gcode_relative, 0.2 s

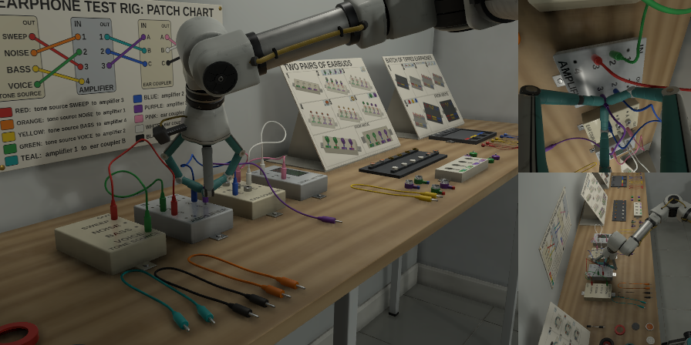R 709 -341 38, 28 -24 -93, 71 -60 37, 6, tips 0 -8 165, 9 5 166, -9 5 166. Base. Camera 67 282 318, 62 -75 -25, -77 -64 0

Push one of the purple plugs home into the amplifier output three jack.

G91 G1 X-0.5 Y0.3 Z-5.5 A0.0 B0.0 C0.0 S0.0
M100 (thumb) 0.0 1.1 -0.4
M100 (index) -1.6 -0.7 -0.4
M100 (middle) 1.7 -0.8 -0.5
